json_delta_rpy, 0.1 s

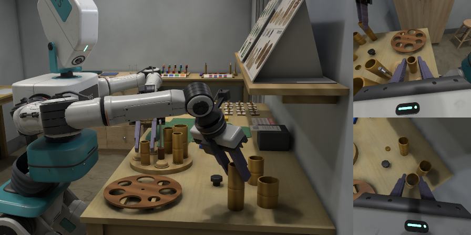R 638 -331 96, 37 43 -82, 76 -64 0, 42. L 347 -74 76, 7 -81 -58, -100 -8 0, 39. Base. Camera 579 -1248 458, -10 97 -23, 99 10 -2

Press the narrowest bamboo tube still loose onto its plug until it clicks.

{"right": {"grip": 0.25}, "left": {"position": {"x": -0.7, "y": 5.4, "z": 5.4}, "rotation": {"roll": 0.0, "pitch": 0.0, "yaw": 0.3}}}
